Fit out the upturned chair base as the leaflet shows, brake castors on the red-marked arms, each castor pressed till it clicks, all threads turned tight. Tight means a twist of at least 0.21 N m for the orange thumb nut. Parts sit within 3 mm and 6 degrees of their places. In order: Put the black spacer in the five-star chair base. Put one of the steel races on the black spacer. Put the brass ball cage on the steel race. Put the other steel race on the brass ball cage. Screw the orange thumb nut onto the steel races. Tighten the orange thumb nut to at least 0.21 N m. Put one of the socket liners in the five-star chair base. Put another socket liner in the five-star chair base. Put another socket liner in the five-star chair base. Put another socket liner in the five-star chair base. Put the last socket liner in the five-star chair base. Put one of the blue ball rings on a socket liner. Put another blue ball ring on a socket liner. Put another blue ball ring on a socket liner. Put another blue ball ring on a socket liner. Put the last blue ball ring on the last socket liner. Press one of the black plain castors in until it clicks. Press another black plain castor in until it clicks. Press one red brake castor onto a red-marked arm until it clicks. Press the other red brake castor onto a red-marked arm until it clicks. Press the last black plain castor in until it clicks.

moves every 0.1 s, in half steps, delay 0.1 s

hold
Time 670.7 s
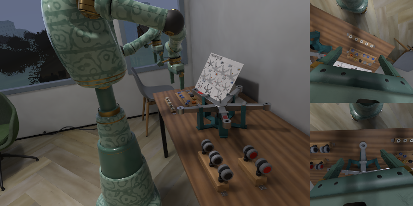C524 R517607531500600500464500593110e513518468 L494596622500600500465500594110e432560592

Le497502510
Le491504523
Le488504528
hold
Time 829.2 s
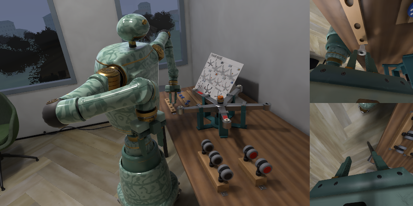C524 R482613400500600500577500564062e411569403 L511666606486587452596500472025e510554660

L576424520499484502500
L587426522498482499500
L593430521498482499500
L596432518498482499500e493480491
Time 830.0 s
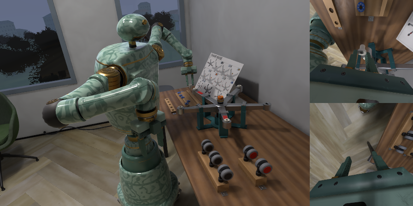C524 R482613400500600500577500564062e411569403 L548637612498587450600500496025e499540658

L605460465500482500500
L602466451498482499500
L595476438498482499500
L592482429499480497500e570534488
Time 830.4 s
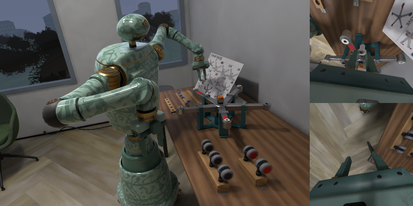C524 R482613400500600500577500564062e411569403 L569629604504587450600501509024e509543657

L589486423499480497500e571546487
L583488419499482497500e567570489
L572490427498486499500e558602493
L561492441498486499500e544654494
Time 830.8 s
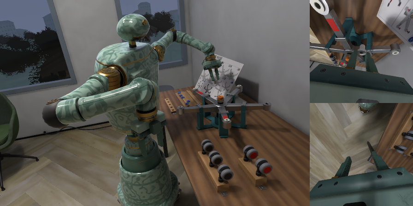C524 R482613399500600500577500564062e411569403 L587627587510587451598501521024e524554654

L559492449499484497500e543688472
L569492439499482497500
L578490421501482498500
L579490407501482498500
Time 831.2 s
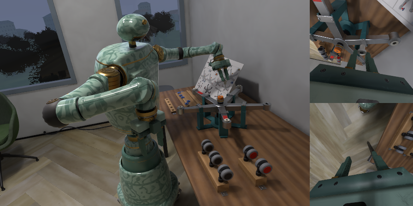C524 R482613400500600500577500564062e411569403 L602625573515586452594501533024e538592643

L577488406501482498500
L573488406501482498500
L569488404499482497500
L567490400499482497500
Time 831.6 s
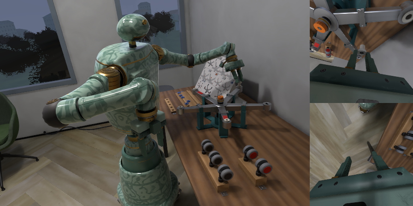C524 R482613400500600500577500564062e411569403 L617623553521587455589502545024e553599621

L562492400501482498500
L559494398502482497500
L555498397500484496500
L550506397499484497500
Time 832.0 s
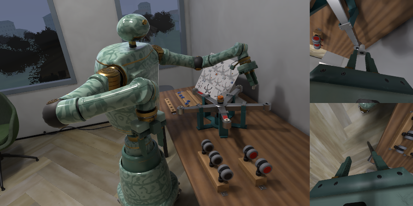C524 R482613400500600500577500564062e411569403 L628623535526587458584501555024e560598604

L546514404499484497500
L534530425502486497500
L520542451502490497500
L510542476499496497500
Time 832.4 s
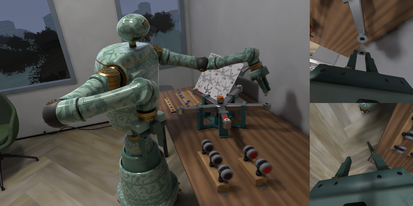C524 R482614399500600500577500564062e411569403 L637629516531587462577501564024e563595580

L504534493
L500520500
L500508500
L500500500
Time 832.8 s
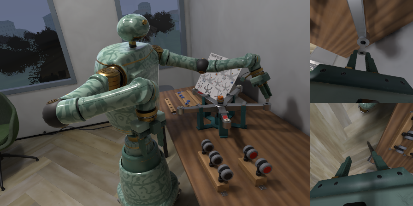C524 R482613400500600500577500564062e411569403 L637634515532587461577501564025e562597579

hold
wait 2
L498502499
L498506499
L499510502
